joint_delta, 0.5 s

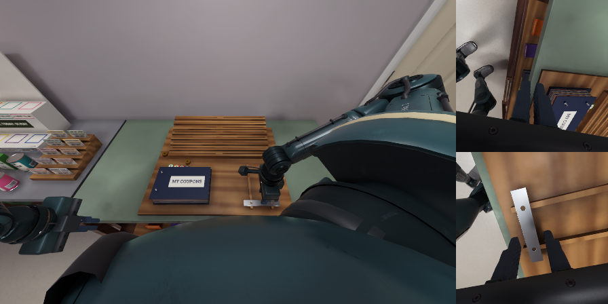R joints 77 81 -123 138 52 -63 13, 225 -298 77, -1 0 -100, 81 -58 -1, 34. L joints 101 52 -125 117 80 -47 -60, 421 186 152, 17 -23 -96, 79 -56 27, 7. Torso joints 484. Base. Head -35 49. Camera 93 -45 609, 54 -38 -75, -58 -81 0

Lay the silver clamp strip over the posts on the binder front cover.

R477482493486471518522500 L500500500500500500500501 B500500500
